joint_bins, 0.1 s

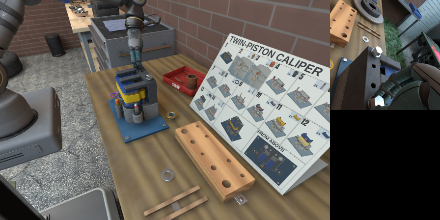R joints -41 44 -38 72 -3 95 129, 485 52 178, 1 0 -100, -53 -85 -1, 10, tips 13 28 104, 20 50 105, 6 51 106. Torso joints 591. Base. Camera 306 -563 457, 32 72 -62, 90 -43 -3

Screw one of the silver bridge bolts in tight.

128 129 128 127 129 129 130 0 128 128 128 128 128 128 128 128 128 128 128 128 128
